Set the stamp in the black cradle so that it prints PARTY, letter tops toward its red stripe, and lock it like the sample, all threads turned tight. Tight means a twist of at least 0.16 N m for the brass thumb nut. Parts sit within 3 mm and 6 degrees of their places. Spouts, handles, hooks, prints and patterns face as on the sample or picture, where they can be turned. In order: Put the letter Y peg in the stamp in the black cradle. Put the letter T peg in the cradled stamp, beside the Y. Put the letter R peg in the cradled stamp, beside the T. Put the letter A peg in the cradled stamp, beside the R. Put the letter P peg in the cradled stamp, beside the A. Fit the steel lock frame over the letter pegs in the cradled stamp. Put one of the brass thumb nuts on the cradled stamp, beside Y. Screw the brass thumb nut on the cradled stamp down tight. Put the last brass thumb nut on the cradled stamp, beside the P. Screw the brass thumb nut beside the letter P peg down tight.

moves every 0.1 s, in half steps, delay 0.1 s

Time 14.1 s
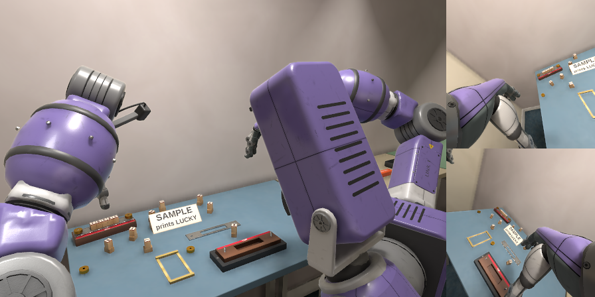C515 R530562443500600500422500563096t515488623i521606624m504606625r487607622e620541429 L437561384500600500578500437096t515512623i521394624m504394625r487393622e454558309

hold
R500496500 L500496500
R501486498e501488498 L501486498e497500512
R503474499e504472495 L503472499e496496518
R503464499e505460494 L503464499e499484517
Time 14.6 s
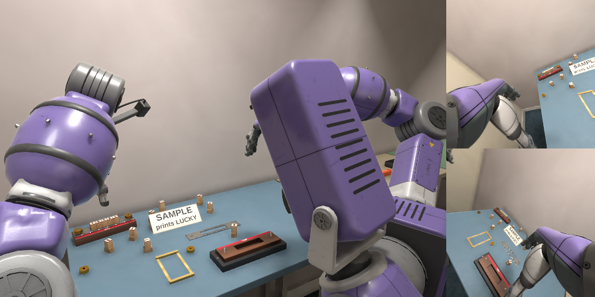C515 R530559443500600500422500563096t515488623i521606624m504606625r487607622e620538429 L437558384500600500578500437096t515512623i521394624m504394625r487393622e453558311

R501456498e503454493 L501454498e501474516
R500448500500500500500e499452493 L500448500e505468518
R500448500e500454491 L500450500e506466516
R500462500e503460495 L500462500e504472511
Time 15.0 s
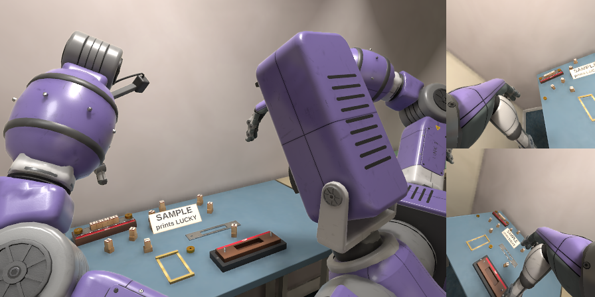C515 R531548443500600500422500563096t515488623i521606624m504606625r487607622e620527427 L437547384500600500578500437096t515512623i521394624m504394625r487393622e454551314

R500464500e502460496 L500464500501500503500e503472508
R500462500e503460495 L499460502e504470506
R500458500e501458494 L500458500500500500500e506466510
R500462500e502462496 L500462500e505468509
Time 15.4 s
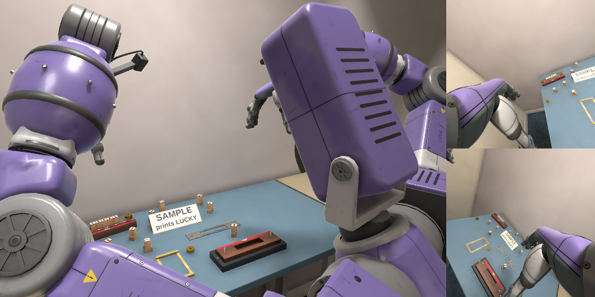C515 R531539443500600500422500563096t515488623i521606624m504606625r487607622e620518426 L437538384499600501578501437096t515512623i521394624m504394625r487393622e455544316

R499462502e502460496 L500462500e506468507
R497462501e501460494 L500462500e506468507
R498462499e503462495 L500464500e506470507
R500464500e502464496 L500466500e504472506
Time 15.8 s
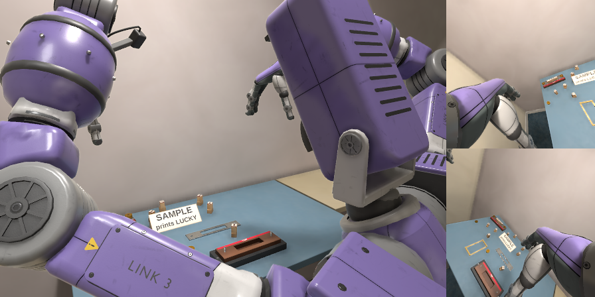C515 R530531443500600500422500563096t515488623i521606624m504606625r487607622e620509425 L437530384500600500578500437096t515512623i521394624m504394625r487393622e457537318

R500462500e502462496 L499462502e505468509
R500464500e502460496 L499462502e505468509
R500460500e503456495 L500458500e506466510
R499462502e502456496 L500462500e505468509
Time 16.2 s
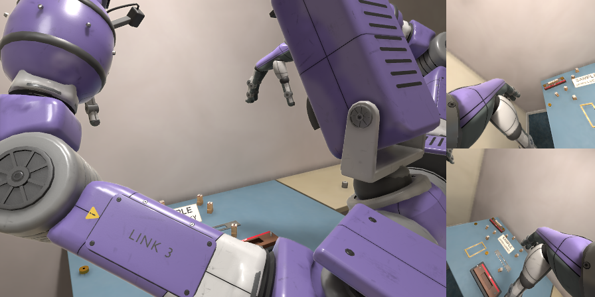C515 R530522443500600500422500563096t515488623i521606624m504606625r487607622e620500424 L437521384500600500578501437096t515512623i521394624m504394625r487393622e458530320

R499470502e503458499 L499472502e503474504
R497484501e503472499 L498486504
R497496501 L496498503
L498502499498500499500
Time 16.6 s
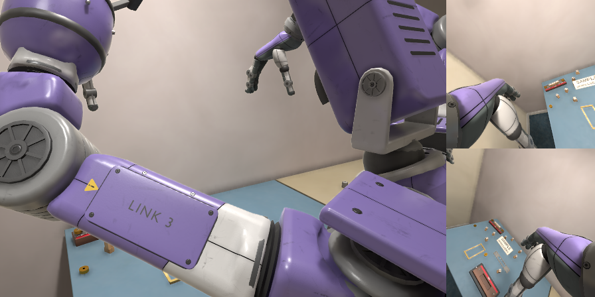C515 R530519443500600500422500563096t515488623i521606624m504606625r487607622e621494424 L437518384500600500578500437096t515512623i521394624m504394625r487393622e458526320

R500498500 L501498498
hold
hold
hold
B503497497
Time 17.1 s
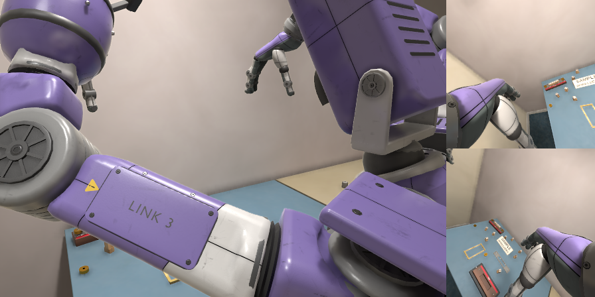C515 R530518443500600500422500563096t515488623i521606624m504606625r487607622e621494424 L437518384500600500578500437096t515512623i521394624m504394625r487393622e458526321

B507492491
B512486485
L501500507500500500500 B516481480
B520476475
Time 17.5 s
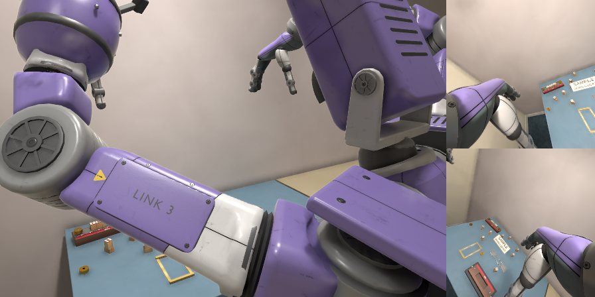C515 R534518452500600500425500566096t515488623i521606624m504606625r487607622e624494429 L439518397500600500575500434096t515512623i521394624m504394625r487393622e458526333

B524472471
B526469467
B527467465
B530464462
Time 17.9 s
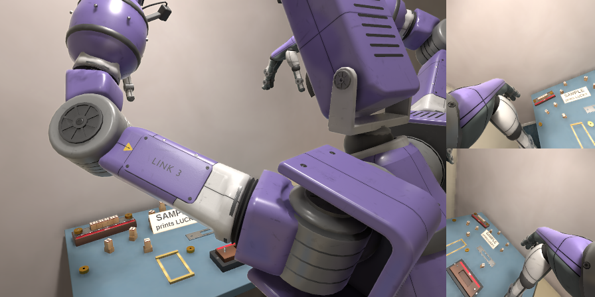C515 R547518473500600500432500573096t515488623i521606624m504606625r487607622e634494441 L446518427500600500568500427096t515512623i521394624m504394625r487393622e459526362

B531463462
B530463462
B529464463
B528466464
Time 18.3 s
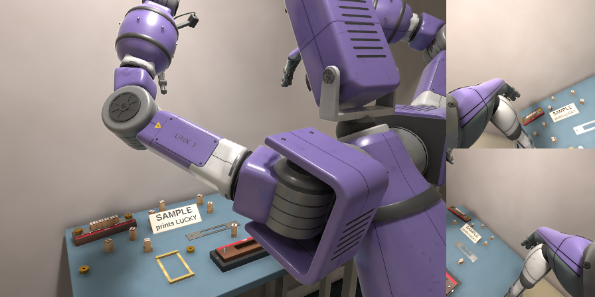C515 R564519497500600500441500581096t515488623i521606624m504606625r487607622e647494454 L459518463500600500559500419096t515512623i521394624m504394625r487393622e464526396

B527468466
R500500500 B524471470
B520476474
B516481479
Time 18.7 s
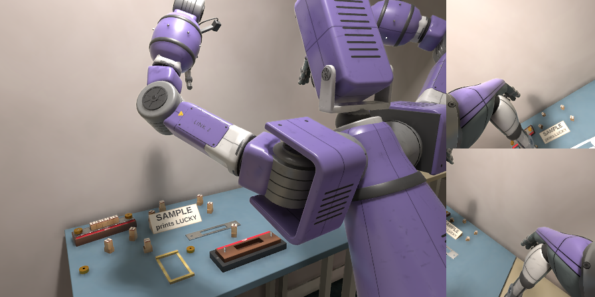C515 R581519514499600500449500586096t515488623i521606624m504606625r487607622e659494464 L473518491500600500551500414096t515512623i521394624m504394625r487393622e471526423

B512486485
B509490490
B504495495
hold
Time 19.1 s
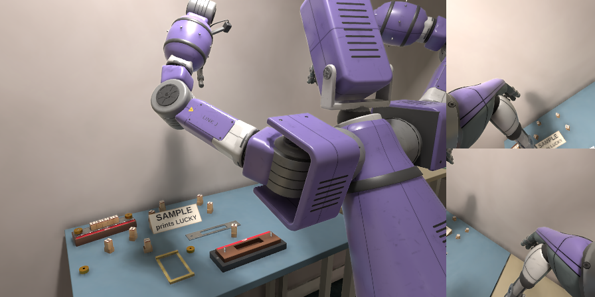C515 R587519520499600500452500588096t515488623i521606624m504606625r487607622e664494467 L479518500500600500548500412096t515512623i521394624m504394625r487393622e474526433

hold
hold
hold
hold
